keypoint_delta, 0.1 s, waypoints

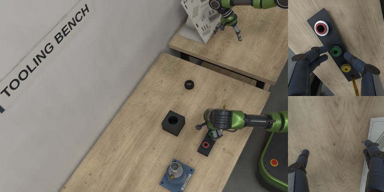R 279 1308 1227, 0 100 0, -84 0 54, 126, tips 0 -75 146, 12 74 147, -12 74 147. L 121 1313 632, 1 100 -4, -39 4 92, 37, tips 0 28 146, 12 -26 146, -12 -26 146. Base. Camera 1373, -13 83 54, 99 15 0

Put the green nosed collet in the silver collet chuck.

R499501501501500499501499499 L500512500504499492496499505t500496499i500504500m500503500 B500500500
